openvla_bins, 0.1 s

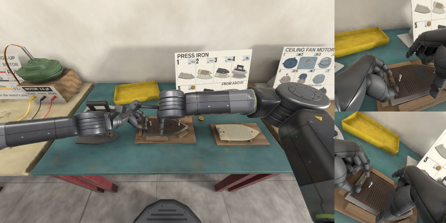R -27 40 513, -11 68 72, -3 -73 69, 72, tips 15 -12 123, 15 105 124, 6 43 74, -10 40 66, -22 39 60. L -102 56 526, 62 52 59, 3 73 -68, 17, tips 16 -25 124, 15 -71 125, 6 -44 68, -10 -40 59, -21 -40 54. Base. Head 0 37. Camera 479, 0 -68 -73

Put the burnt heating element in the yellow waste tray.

128 128 128 128 128 128 191 128 128 128 128 128 128 128 128 128 128 128 128 128 128 128 128 128 128 128 128 128 5 128 128 128 128 128 128 128 128 128 128 128 128 128 128 128 128 128 128 128 128
